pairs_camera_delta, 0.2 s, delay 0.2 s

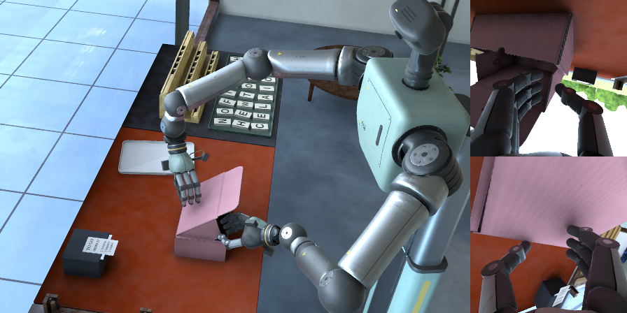R -154 131 1839, 16 98 13, 41 5 -91, 59, tips 0 -39 145, 23 38 147, 0 38 147, -23 38 147. L -29 222 1725, -80 1 60, -44 66 -61, 20, tips 0 20 145, 23 -18 146, 0 -18 147, -23 -18 146. Base. Camera 1344, 8 -79 -60

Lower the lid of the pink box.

R: position x=+3 y=+7 z=+5 rotation rx=-0.5 ry=+0.4 rz=-0.5 grip=+14 thumb thumb_x=+0 thumb_y=-14 thumb_z=+1 index index_x=+0 index_y=+0 index_z=+0 middle middle_x=+0 middle_y=+1 middle_z=+0 ring ring_x=+0 ring_y=+1 ring_z=+0 | L: position x=+8 y=+21 z=-48 rotation rx=-1.1 ry=+2.5 rz=-1.1 grip=+12 thumb thumb_x=+0 thumb_y=+6 thumb_z=+0 index index_x=+0 index_y=-6 index_z=+0 middle middle_x=+0 middle_y=-7 middle_z=+0 ring ring_x=+0 ring_y=-6 ring_z=+0 | base forward=+0 left=+0 turn_left=+0.0
